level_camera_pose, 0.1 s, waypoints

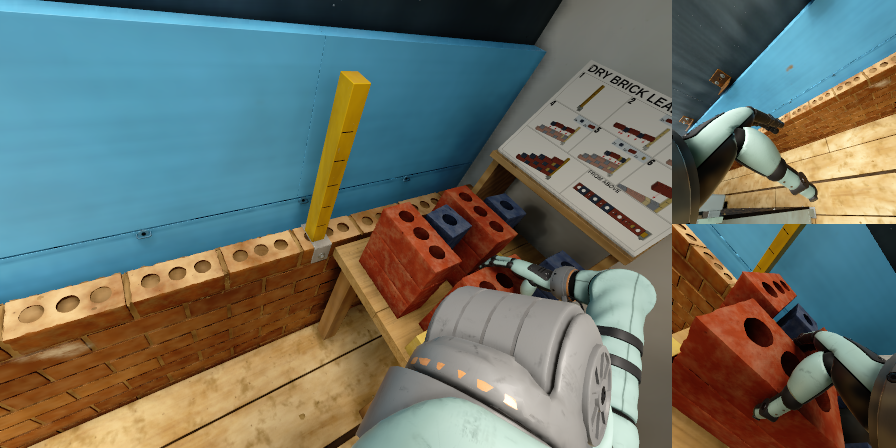R 477 492 355, -7 99 11, -49 -13 86, 81, tips 13 -6 103, 18 91 101, 3 87 106. L -423 124 -346, 0 100 0, 81 0 -59, 81, tips 13 10 103, 18 -89 104, 3 -90 105. Base. Head -55 38. Camera 1245, 16 71 68, 98 -22 0
R619623339493599511451487586081t500500500i500500500m500500500 L394531164500600500581500441081t500500500i500500500m500500500 B500500500 E500500

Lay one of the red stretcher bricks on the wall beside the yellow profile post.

R620620339494599512452486587067t501527501i499479504m500482500 L394531163500600500581500441081
